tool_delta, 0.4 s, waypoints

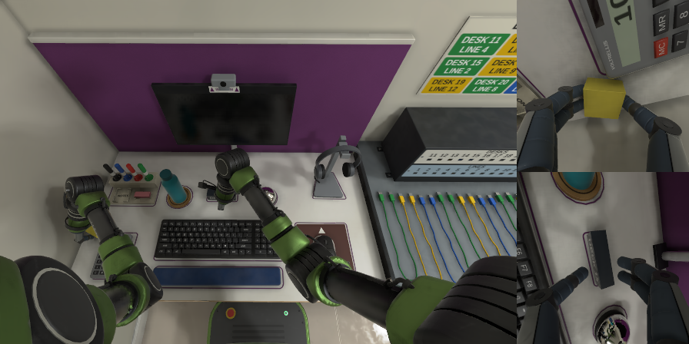R -132 770 407, -23 88 41, 11 -39 91, 41, tips 0 -30 145, 12 29 147, -12 29 147. L -573 823 290, -19 98 9, -43 0 -90, 46, tips 0 32 145, 12 -31 147, -12 -31 147. Base. Head 0 57. Camera 1599, 0 84 54, 100 0 0

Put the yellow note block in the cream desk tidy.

R500500500500500500499t500500500i500501500m500500500 L489472473506500529485t500486497i500512498m500511498 B500500500 E500500
